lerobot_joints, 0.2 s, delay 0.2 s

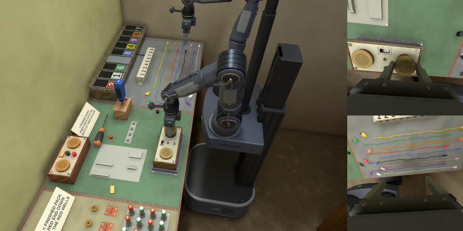R joints 21 -8 17 106 -18 81 -1, 323 -307 1092, 0 0 -100, 0 -100 0, 110. L joints 2 7 0 130 -29 46 21, 315 243 922, 0 0 -100, 3 -100 0, 58. Torso joints 496. Base. Camera 177 1069 1890, 10 -68 -72, -99 -17 2
{"right_j1.pos": 20.6, "right_j2.pos": -8.3, "right_j3.pos": 16.7, "right_j4.pos": 106.4, "right_j5.pos": -17.8, "right_j6.pos": 80.6, "right_j7.pos": -1.3, "right_grip.pos": 100, "left_j1.pos": 1.5, "left_j2.pos": 7.2, "left_j3.pos": 0.5, "left_j4.pos": 130.0, "left_j5.pos": -28.6, "left_j6.pos": 46.0, "left_j7.pos": 21.1, "left_grip.pos": 53, "t1.pos": 496.3, "forward.pos": 0.0, "left.pos": 0.0, "turn_left.pos": 0.0}

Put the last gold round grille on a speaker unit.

{"right_j1.pos": 20.6, "right_j2.pos": -8.3, "right_j3.pos": 16.7, "right_j4.pos": 106.5, "right_j5.pos": -17.8, "right_j6.pos": 80.6, "right_j7.pos": -1.3, "right_grip.pos": 100, "left_j1.pos": 2.0, "left_j2.pos": 7.7, "left_j3.pos": 0.2, "left_j4.pos": 130.1, "left_j5.pos": -29.0, "left_j6.pos": 45.3, "left_j7.pos": 20.4, "left_grip.pos": 44, "t1.pos": 496.3, "forward.pos": -0.2, "left.pos": 0.2, "turn_left.pos": 0.0}
